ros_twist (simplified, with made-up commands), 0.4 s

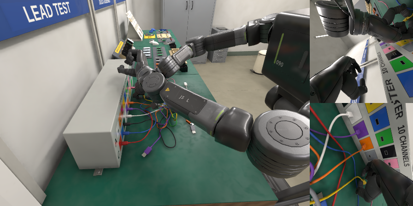R 608 -166 0, 5 -43 -90, 99 13 0, 6, tips 18 32 106, 18 62 108, 7 44 74, -10 40 66, -22 39 60. L 677 -80 214, 89 -45 2, 44 87 -22, 9, tips 17 -29 106, 18 -64 108, 6 -43 75, -10 -40 66, -21 -39 59. Base. Camera 569 512 431, -2 -83 -56, -100 4 -2

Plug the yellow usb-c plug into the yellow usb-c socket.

right_twist: {linear: {x: 0.000, y: 0.000, z: 0.000}, angular: {x: 0.00, y: 0.00, z: 0.00}}
right_gripper: {position: 0.000}
right_thumb: {thumb_x: 0.000, thumb_y: 0.011, thumb_z: -0.001}
right_index: {index_x: 0.003, index_y: -0.015, index_z: 0.002}
right_middle: {middle_x: 0.000, middle_y: 0.000, middle_z: 0.000}
right_ring: {ring_x: 0.000, ring_y: 0.000, ring_z: 0.000}
right_little: {little_x: 0.000, little_y: 0.000, little_z: 0.000}
left_twist: {linear: {x: 0.000, y: 0.000, z: 0.000}, angular: {x: 0.00, y: 0.00, z: 0.00}}
left_gripper: {position: 0.009}
left_thumb: {thumb_x: 0.000, thumb_y: 0.000, thumb_z: 0.000}
left_index: {index_x: 0.000, index_y: 0.000, index_z: 0.000}
left_middle: {middle_x: 0.000, middle_y: 0.000, middle_z: 0.000}
left_ring: {ring_x: 0.000, ring_y: 0.000, ring_z: 0.000}
left_little: {little_x: 0.000, little_y: 0.000, little_z: 0.000}
cmd_vel: {linear: {x: 0.000, y: 0.000}, angular: {z: 0.000}}
